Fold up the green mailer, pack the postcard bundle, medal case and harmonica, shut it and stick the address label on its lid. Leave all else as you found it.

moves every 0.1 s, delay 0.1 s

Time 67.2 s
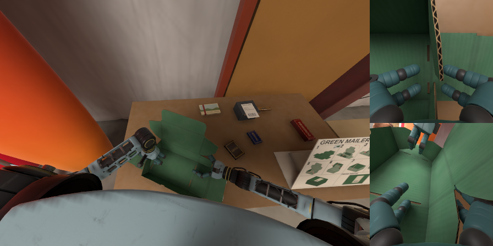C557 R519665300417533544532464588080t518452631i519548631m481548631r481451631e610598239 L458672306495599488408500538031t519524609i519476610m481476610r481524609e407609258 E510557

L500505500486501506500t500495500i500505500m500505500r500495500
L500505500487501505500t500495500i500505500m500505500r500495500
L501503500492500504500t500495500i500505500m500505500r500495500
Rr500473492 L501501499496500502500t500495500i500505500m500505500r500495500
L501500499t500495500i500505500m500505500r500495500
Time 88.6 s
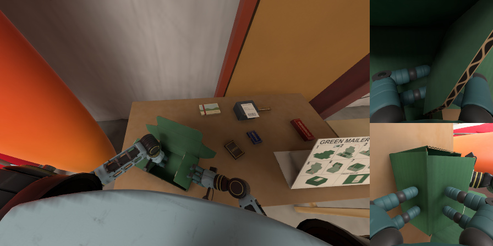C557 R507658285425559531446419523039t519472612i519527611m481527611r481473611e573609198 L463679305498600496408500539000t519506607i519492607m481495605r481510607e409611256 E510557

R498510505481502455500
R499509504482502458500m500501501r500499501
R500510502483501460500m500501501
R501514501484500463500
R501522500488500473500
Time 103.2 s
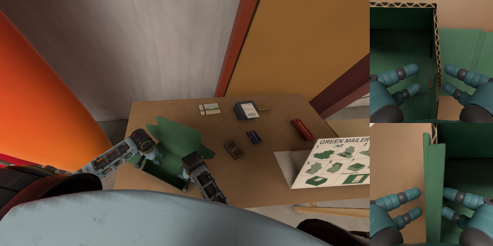C557 R510676281504599487409509540030t518477609i519523609m481523609r481477609e548619224 L457669307502600496408504540037t518527611i519473612m481473611r481528613e402606256 E510557

L492461505496500486500
hold
hold
L499499501
L499500501
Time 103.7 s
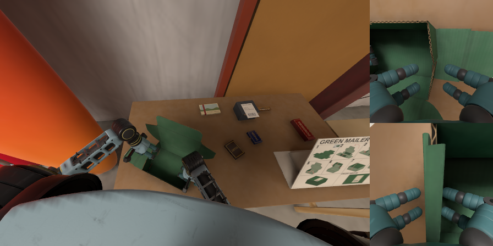C557 R510676281504599487409509540030t518477609i519523609m481523609r481477609e548619224 L455655308519598492410520539038t518527611i519473612m481473611r481528612e396601254 E510557

R498511498t500505500i500495500m500495500r500505500
R494508496497500500500
R491505495499501503500t500505500i500495500m500495500
R491503495500501505500t500505500i500495500m500495500r500505500
R494501496500501505500t500505500i500501500m500495500r500505500
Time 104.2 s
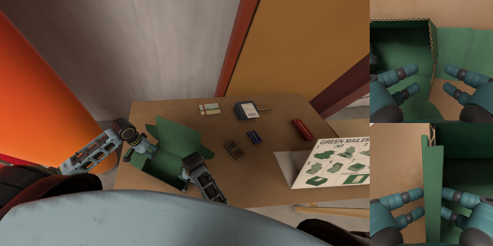C557 R509676280500599487409505541020t518482609i519518609m481519609r481481609e549618222 L455655308519598492410521539038t518527611i519473612m481473611r481528612e396601254 E510557

R497501497500500504500t500505500m500495500
R499501498500500503500t500505500i500502500m500500499r500505501
Rt500505500m500501500r500505501
Rt500505500
Rt500505500r500505500
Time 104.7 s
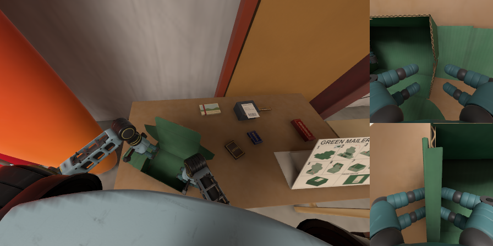C557 R508675280494599488409500542013t518490609i519519609m481516609r481488609e550618220 L455654308519598492410521539038t518527611i519473612m481473611r481528612e396601254 E510557

Rt500499500r500505500
Rr500505500
Rt500503498i500496498m500496498r500503498
R500504499t500508495i500489494m500490493r500509492
R500506499t500512492i500484489m500484488r500514487
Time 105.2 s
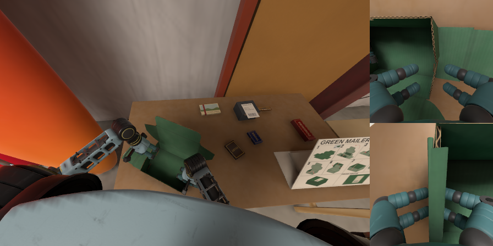C557 R508676280495599488409500542010t518492609i519518609m481516609r481492610e550618220 L455655308519598492410521539038t518527611i519473612m481473611r481528612e396601254 E510557

R501507499t500510492i500485489m500483487r500515486
R501508499499500499500i500488491m500486490
R502509498498500498500r500513488
R502510498498500497500m500486489
hold
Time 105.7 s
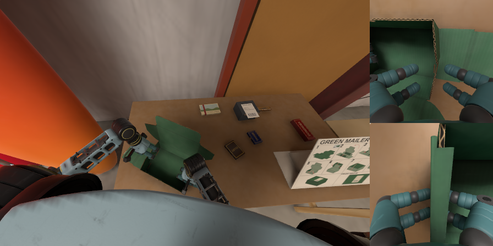C557 R508676280496599489409501542003t518495607i519514607m481513607r481494608e550618221 L455655308519598492410521539038t518527611i519473612m481473611r481528612e396601254 E510557

hold
hold
Rt500504497i500493496m500493495r500507495
R501511499t500500501i500500501m500500501r500500501
R501511498497499498500t500498500i500502500m500502500r500498500
R502511498497499497500t500496500i500504500m500504500r500496500
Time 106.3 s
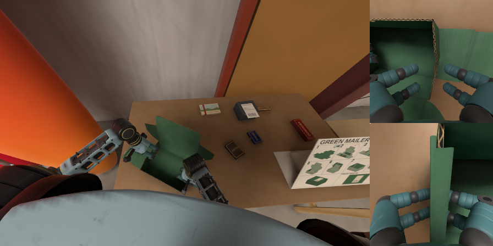C557 R508676280497599489409502542005t518494607i519515607m481514608r481493608e549618221 L455655308519598492410521539038t518527611i519473612m481473611r481528612e396601254 E510557

Rt500488500i500509501m500509500r500487500
R501511498497500497500t500487501i500510502m500510501r500486500
Ri500509502m500509501r500490500
Rt500496502i500501501m500501501r500496501
Rt500499501i500496500m500496500
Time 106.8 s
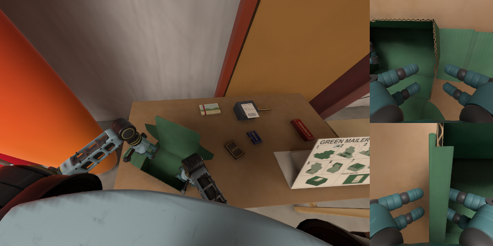C557 R508676280499599489409504542028t518480608i519525609m481524609r481480608e549618222 L455655308519598492410521539038t518527611i519473612m481473611r481528612e396601254 E510557

Ri500495500
Rm500497500
R501511498496499499500
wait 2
R501511498496501499500t500495501i500506501m500505501r500495501
R501511497496502498500
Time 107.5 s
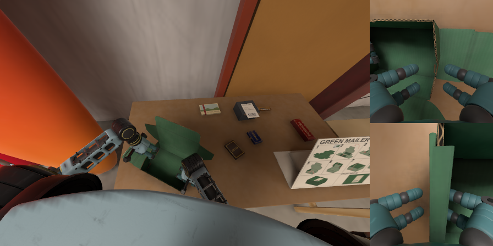C557 R508676280499599489409504541024t518480609i519520609m481520609r481480609e549618222 L455655308519598492410521539038t518527611i519473612m481473611r481528612e396601254 E510557

R501512497495501497500t500495501
R502512497494500495500
R503512497494499494500
R504513497494499494500
hold
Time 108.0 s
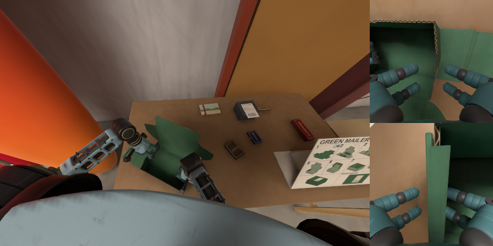C557 R508676280503599487410508543035t518474610i519525610m481525610r481475610e548618223 L455655308519598492410521539038t518527611i519473612m481473611r481528612e396601254 E510557

hold
hold
hold
hold
R500512498496500501500t500504499i500496499m500496499r500503499 L479501510492505492500
R499510499498500504500 L457501519485510483500
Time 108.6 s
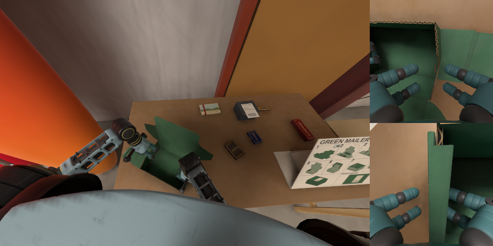C557 R509676280506599487410511542035t518474610i519525610m481525610r481475610e548618224 L455655308519598492410521539038t518527611i519473612m481473611r481528612e396601254 E510557

R497509500499501506500i500496499m500496499 L441501527481514476500e490488522
R497508500499501507500t500505500i500495500m500495500r500506500 L439500529481513475500e498494530
R497508500499501507500t500505500i500495500m500495500r500505500 L445504526484511477500
R498507500499500505500t500505500i500495500m500495500r500505500e498498496 L453509522488509481500
R499507499499500503500t500505500i500495500m500495500r500505500 L463517517492506487500
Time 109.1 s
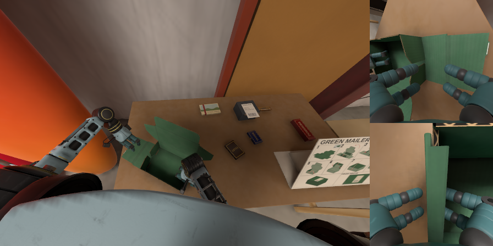C557 R507676280497599489410502544022t518481609i519519609m481519609r481480609e549618221 L434655317543583464429556544038t518527611i519473612m481473611r481528612e394597263 E510557

R500507499t500505500i500495500m500495500r500505500 L471524514
Rt500505500i500495500m500495500r500505500 L477530511498502498500
Rt500505500i500495500m500495500r500505500 L481531509
Rt500505500i500499500m500501500r500505500 L488522505
Rt500505500i500501500r500505500 L495512502
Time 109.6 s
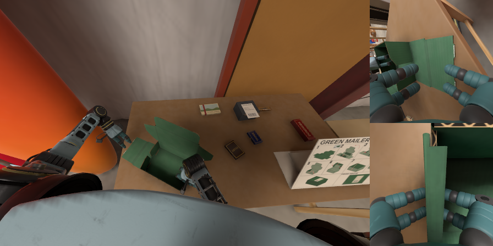C557 R506676281495599491410499544009t518488609i519513609m481513609r481487609e548618220 L421665323552573455441569542038t518527611i519473612m481473611r481528612e400598276 E510557

Rt500500499m500502500r500505500
Rt500502498i500496498m500495498r500503498
Rt500505495i500490494m500489494r500507493
Rt500509493i500485490m500485490r500512489
Ri500486489m500486489r500512488
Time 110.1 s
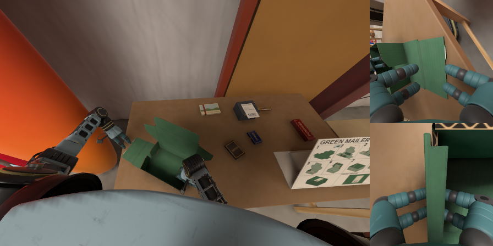C557 R506676281495599491410499544005t518491609i519512609m481512609r481491609e548618220 L419668324551574455440567543038t518527611i519473612m481473611r481528612e401599278 E510557

Rm500487490
Ri500487490r500512490
hold
L501500501
hold
hold
L501500500
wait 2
L500504501
L499509502500501500500
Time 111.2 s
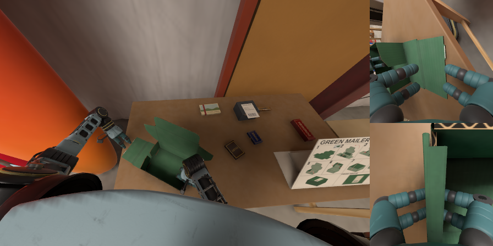C557 R506676281495599491410499544003t518491608i519511609m481511608r481491609e548618220 L419668324551574455440567543038t518527611i519473612m481473611r481528612e401599278 E510557

L500511502
L503511500
L505510498
L506508497
L507505497
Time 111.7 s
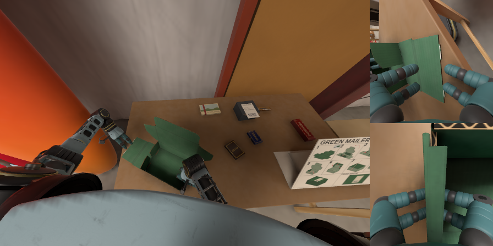C557 R506676281495599491410499544003t518491608i519511609m481511608r481491609e548618220 L420672324550574455440568543038t518527611i519473612m481473611r481528612e404600281 E510557

L508502496
R500507499 L508501496
L507501496501500500500
L505500497503500497500
L504499496507500494500
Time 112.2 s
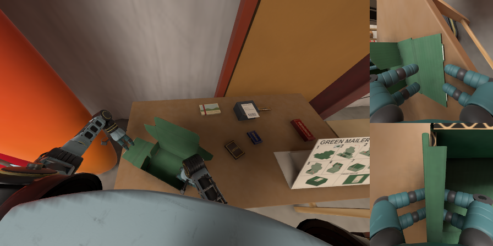C557 R506677281495599491410499544003t518491608i519511609m481511608r481491609e548618220 L422673323550574456439567544038t518527611i519473612m481473611r481527611e404600279 E510557

L503498495511499490500
L503497494515497487500
L504497494516494487500
L506498495515491488500
L507499496510486492500r500498498
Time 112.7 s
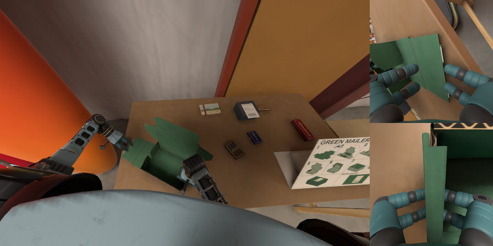C557 R507676280494599491410499544003t518491608i519511609m481511608r481491609e549618220 L422672322561574471446566553038t518527611i519473612m481473611r481529613e400601269 E510557

L508500498505482496500
L506500499502479498500r500497497
L504499501500478499500r500498498
L502498502498480500500
L500497503495483501500
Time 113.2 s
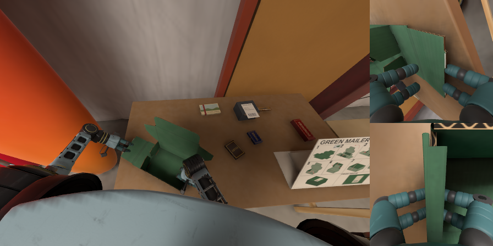C557 R506676281494599491410499544003t518491608i519511609m481511608r481491609e548618220 L424672323570572496437564543038t518527611i519473612m481473611r481527611e398602256 E510557

L500494503491489502500
L501492503487493502500t500501501r500501501
L503490502484497503500
L504489501484499503500
L505490501487502503500
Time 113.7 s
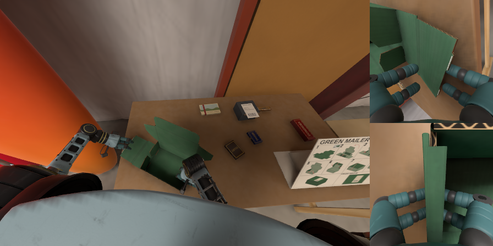C557 R506676281494599491410499544003t518491608i519511609m481511608r481491609e548618220 L424669324568573498429566523039t518528612i519473612m481473611r481527611e397601255 E510557

L507492500491505502500
L508496498495509501500
L510500495498514500500t500499499
L511502492499518500500
L510503492500520500500
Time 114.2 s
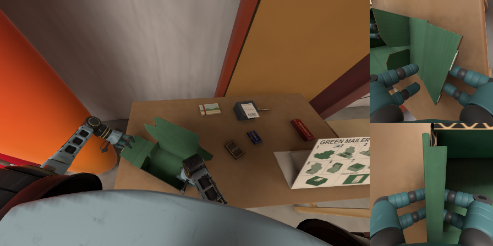C557 R506676281494599491410499544003t518491608i519511609m481511608r481491609e548618220 L426667323564574482429567520039t518528612i519473612m481473611r481527612e396600261 E510557

L507502494500515500500
R501507498
hold
hold
L503493500499500498500
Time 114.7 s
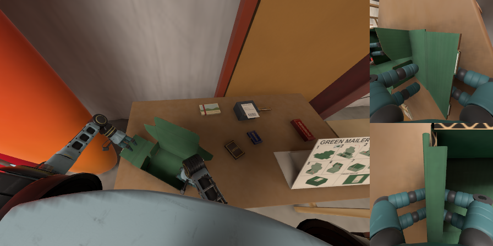C557 R506676281494599491410499544003t518491608i519511609m481511608r481491609e548618220 L429667320560574470434567533038t518527612i519473612m481473611r481527612e397600265 E510557

L505484499498500496500
L510471497496500493500
L515462494494500489500
L522453490490500481500
L527451487487500474500e497497501
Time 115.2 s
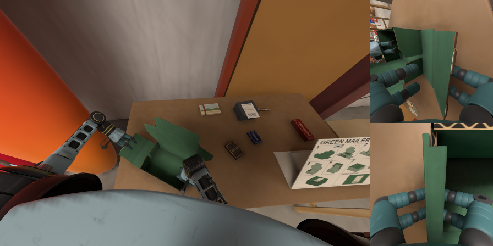C557 R506676281494599491410499544003t518491608i519511609m481511608r481491609e548618220 L432659319565569468439573531038t518527612i519473612m481473611r481528612e396599264 E510557

L528457486485501470500e497495506
L525467488485501470500e498495509
L522474489485500471500e501499510
L523478489486500472500e504503508
L530481485486500473500e509509501
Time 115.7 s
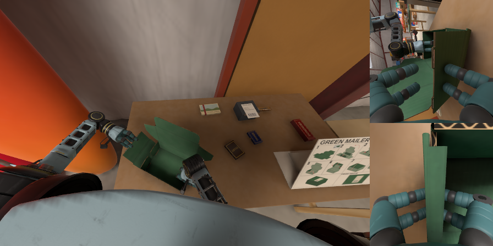C557 R506676281494599491410499544003t518491608i519511609m481511608r481491609e548618220 L443641314585530457473595514038t518527612i519473612m481473611r481528612e395598266 E510557

L536488482488500476500
L530502485
L518518491497500495500
L508528496501500502500
L504533498502500505500
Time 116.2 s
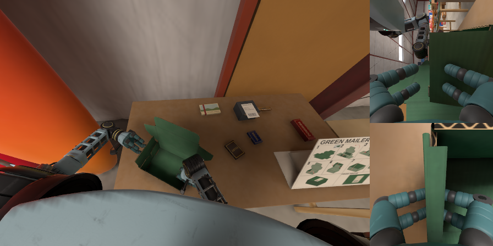C557 R506676281494599491410499544003t518491608i519511609m481511608r481491609e548618220 L455638308589499455501600500038t518527612i519473612m481473611r481527611e400603266 E510557

L503536498505500509500
L503538498507500513500
L504529498509500519500
L505518498511500523500
L506509497513500526500
